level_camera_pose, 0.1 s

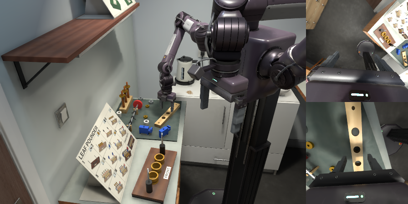R 58 853 1313, 0 100 1, 86 0 -51, 65. L 155 355 506, 0 100 0, -45 0 89, 110. Base. Camera 930, -2 52 85, 100 4 0
R514713578500600501586500449065 L539589377500600500455500589110 B500500500

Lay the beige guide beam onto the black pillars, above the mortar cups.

R516716581500600501586501449065
